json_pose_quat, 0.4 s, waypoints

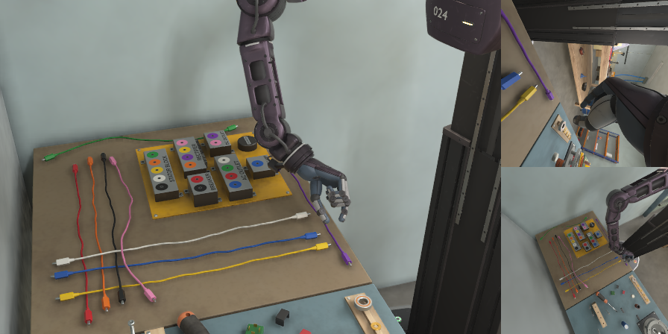R 334 -25 96, 29 70 -66, -92 38 0, 8, tips 13 24 105, 13 54 105, 5 36 63, -9 33 56, -18 33 50. Base. Camera 953 707 829, -43 -72 -55, -86 52 -1
{"arm": {"position": [0.334, -0.025, 0.096], "rotation": [0.345, -0.506, 0.756, 0.232], "gripper": 0.008, "thumb": [0.013, 0.024, 0.105], "index": [0.013, 0.054, 0.105], "middle": [0.005, 0.036, 0.063], "ring": [-0.009, 0.033, 0.056], "little": [-0.018, 0.033, 0.050]}, "base": [0.000, 0.000, 0.000]}

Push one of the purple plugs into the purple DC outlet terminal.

{"arm": {"position": [0.315, -0.005, 0.050], "rotation": [0.342, -0.560, 0.703, 0.274], "gripper": 0.009, "thumb": [0.013, 0.025, 0.105], "index": [0.013, 0.054, 0.106]}}
